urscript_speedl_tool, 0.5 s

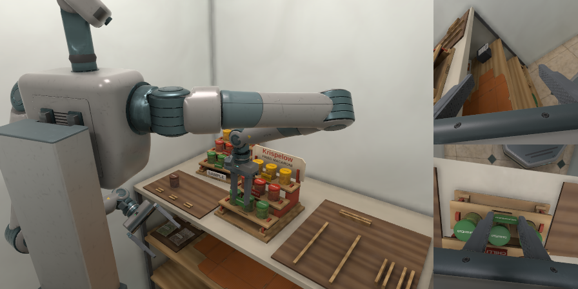R 78 627 961, 0 100 0, -73 0 68, 48. L -216 760 890, 77 44 -47, -64 50 -58, 128. Base. Camera 1629, -1 38 92, 100 2 0

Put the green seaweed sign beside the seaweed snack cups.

speedl(in_tool([-0.002, -0.007, 0.032, 0.00, 0.00, 0.00]), a=5) # right
rq_move(179) # right
speedl(in_tool([0.000, 0.000, 0.000, 0.00, 0.00, 0.00]), a=5) # left
rq_move(0) # left
set_base([0.000, 0.000, 0.000])
